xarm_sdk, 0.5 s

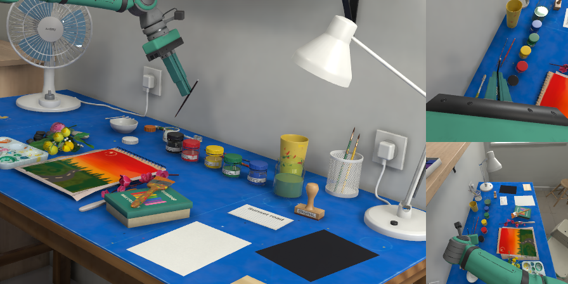R 625 -648 166, -9 -50 -86, -87 46 -17, 4. Camera -1322 -628 602, 96 -5 -29, -3 -100 8
arm.set_servo_cartesian([625.1, -647.8, 166.0, -169.0, -28.5, -122.9])
arm.set_gripper_position(25)

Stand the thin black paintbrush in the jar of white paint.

arm.set_servo_cartesian([642.7, -637.7, 120.2, -168.5, -30.1, -122.5])
arm.set_gripper_position(0)
